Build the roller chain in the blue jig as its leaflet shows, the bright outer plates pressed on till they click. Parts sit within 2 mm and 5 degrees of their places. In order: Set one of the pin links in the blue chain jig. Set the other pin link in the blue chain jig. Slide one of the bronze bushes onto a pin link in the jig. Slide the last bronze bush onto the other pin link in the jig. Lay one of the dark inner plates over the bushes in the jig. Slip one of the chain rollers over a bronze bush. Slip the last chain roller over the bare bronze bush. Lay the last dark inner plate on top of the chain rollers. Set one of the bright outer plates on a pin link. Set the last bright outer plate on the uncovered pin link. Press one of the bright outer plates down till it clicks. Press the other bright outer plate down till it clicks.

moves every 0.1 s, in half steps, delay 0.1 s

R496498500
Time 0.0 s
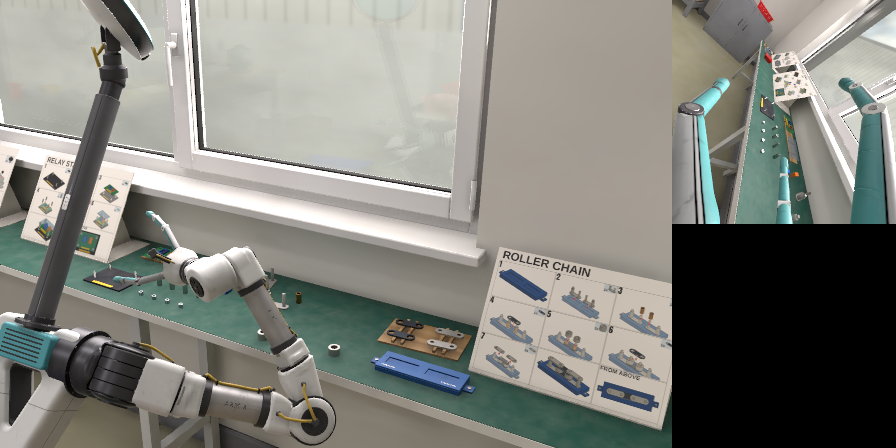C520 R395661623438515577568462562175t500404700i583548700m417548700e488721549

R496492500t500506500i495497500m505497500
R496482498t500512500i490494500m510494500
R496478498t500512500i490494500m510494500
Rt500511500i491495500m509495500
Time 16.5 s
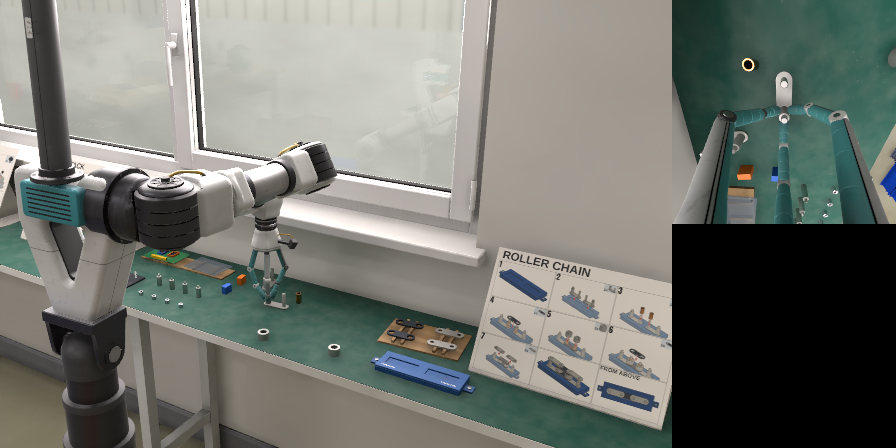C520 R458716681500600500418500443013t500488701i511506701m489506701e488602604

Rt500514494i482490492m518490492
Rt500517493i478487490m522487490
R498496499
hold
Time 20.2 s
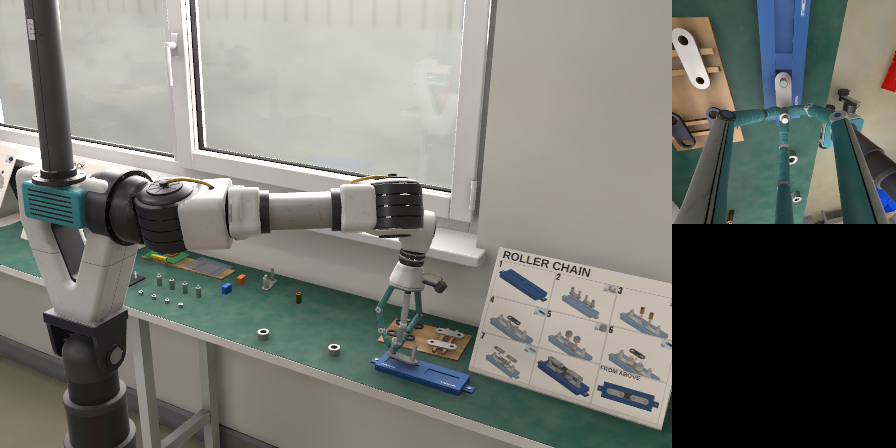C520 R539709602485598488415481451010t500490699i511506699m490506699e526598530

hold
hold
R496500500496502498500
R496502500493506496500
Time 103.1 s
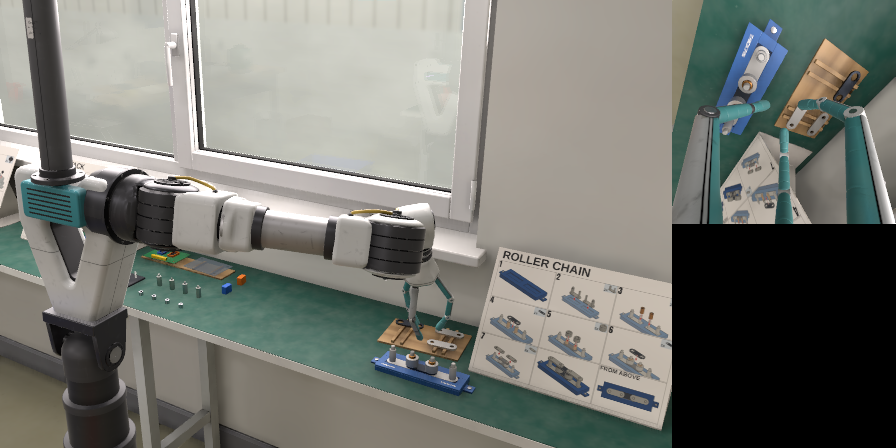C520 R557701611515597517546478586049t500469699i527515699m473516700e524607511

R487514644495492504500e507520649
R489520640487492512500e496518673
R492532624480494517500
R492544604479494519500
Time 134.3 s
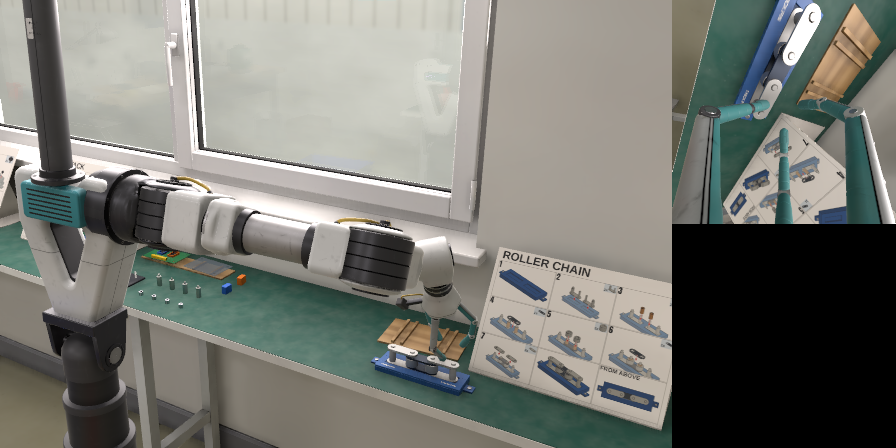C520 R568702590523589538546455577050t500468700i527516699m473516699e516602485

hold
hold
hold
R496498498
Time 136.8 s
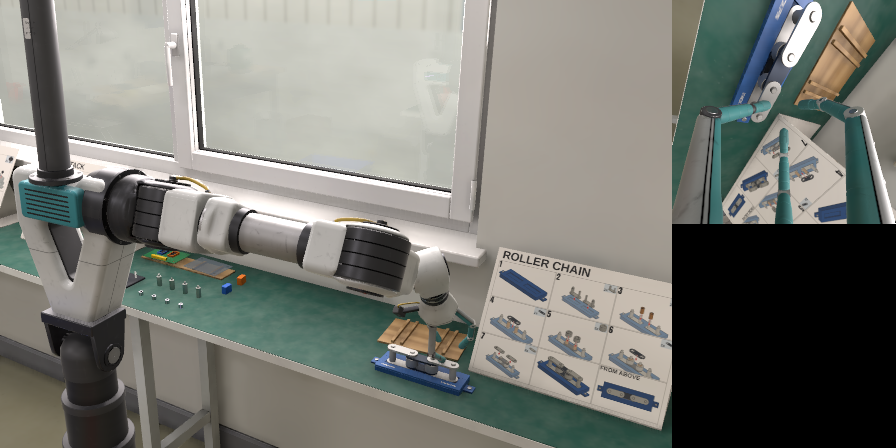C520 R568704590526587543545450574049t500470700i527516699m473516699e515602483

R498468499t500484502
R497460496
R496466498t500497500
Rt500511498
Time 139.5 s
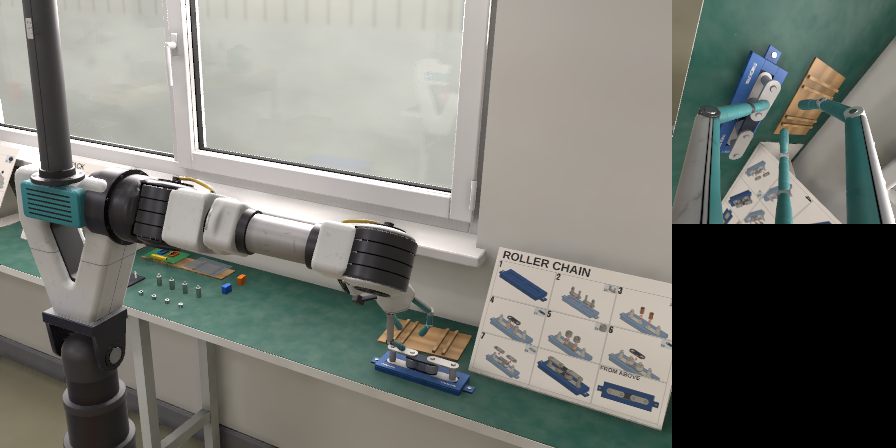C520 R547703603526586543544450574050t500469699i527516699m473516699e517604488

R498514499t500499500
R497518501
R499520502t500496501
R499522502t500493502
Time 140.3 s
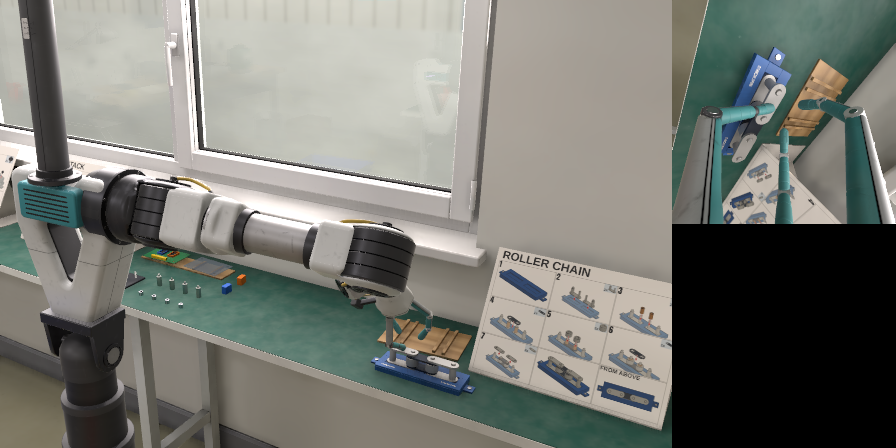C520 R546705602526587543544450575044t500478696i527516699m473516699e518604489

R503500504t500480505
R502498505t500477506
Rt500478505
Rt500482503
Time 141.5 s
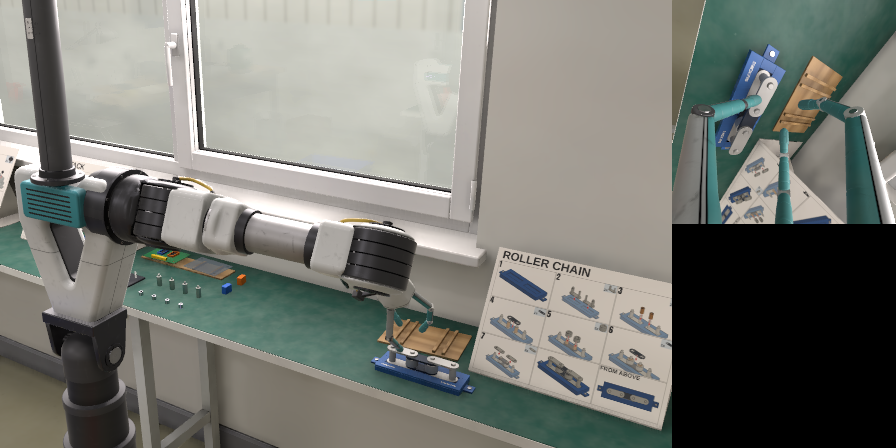C520 R547700603526587543544450574060t500454702i527516699m473516699e517603487

Rt500514498
hold
Rt500505499
R497498501
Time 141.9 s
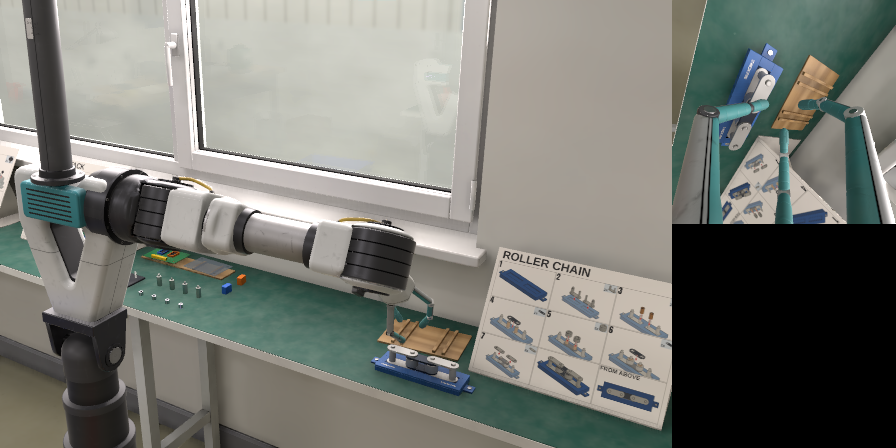C520 R547698603526586543544450574051t500468700i527516699m473516699e516602486

hold
hold
hold
R497498501
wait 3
R496484495
R491468491
R481444472
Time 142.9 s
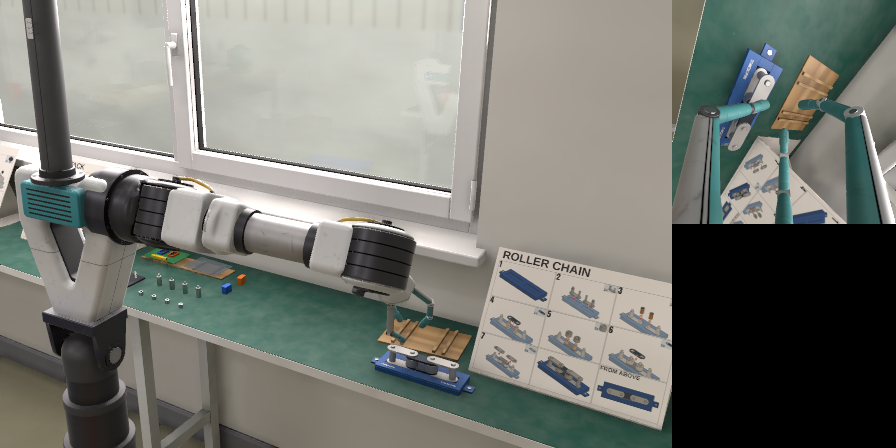C520 R547697603526586543544450574050t500468700i527516699m473516699e516602486

R468430452
R459422436
R456424432
R461444444
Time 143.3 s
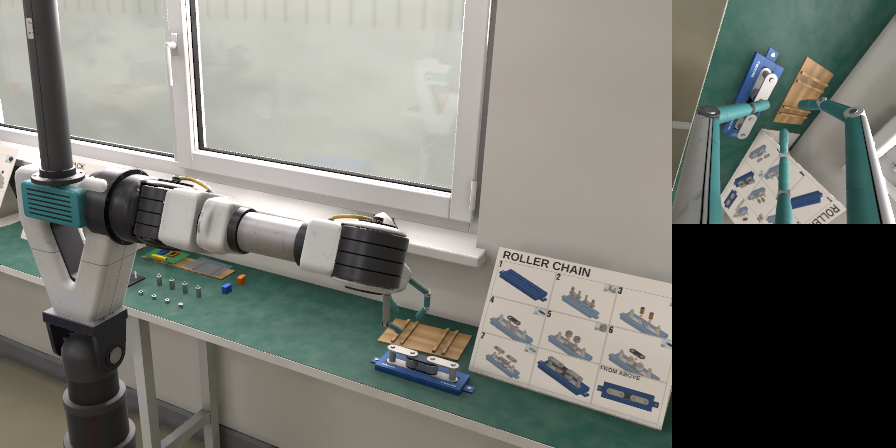C520 R543687596526586543544449574050t500468700i527516699m473516699e512598478

R472466459e466484458
R482488477
R490496488
hold
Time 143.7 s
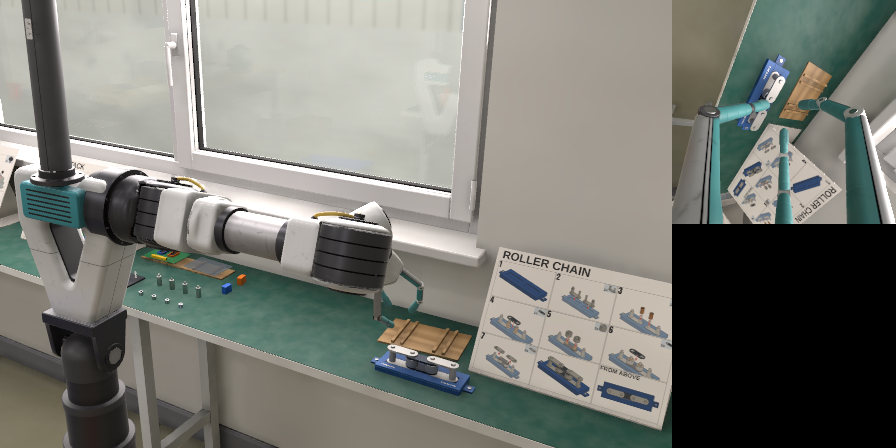C520 R538680588526586543544449574050t500468700i527516699m473516699e506594469

R496498498
hold
hold
hold
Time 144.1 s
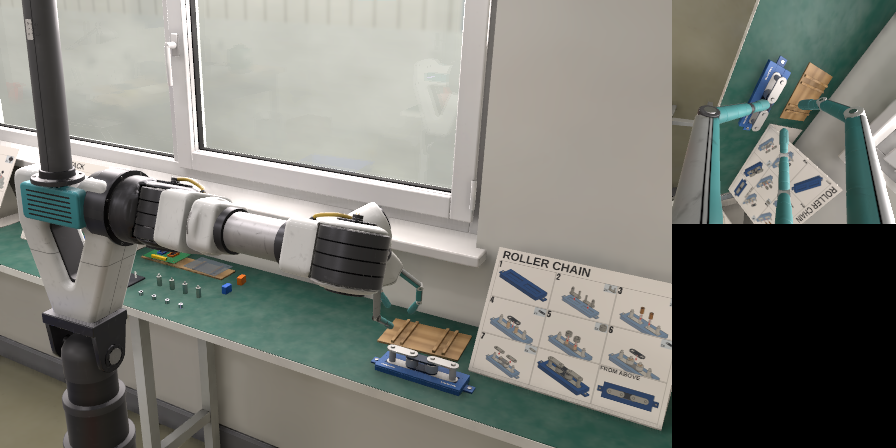C520 R538680588526586543544450574050t500468700i527516699m473516699e505594469

hold
hold
hold
hold
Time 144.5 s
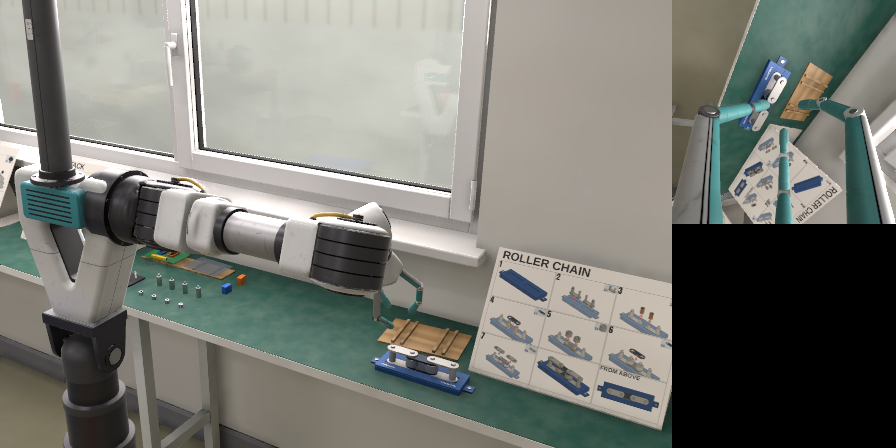C520 R538680588526586543544450574050t500468700i527516699m473516699e505594469

hold
hold
hold
hold
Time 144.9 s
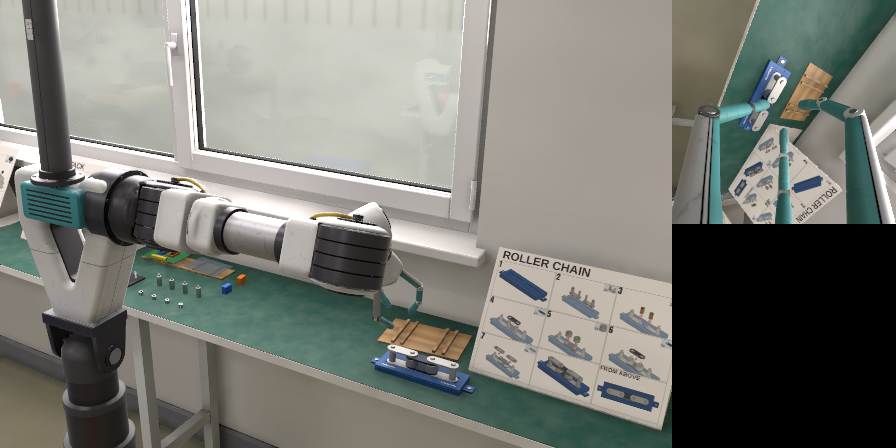C520 R538680588526586543544450574050t500468700i527516699m473516699e505594469

done
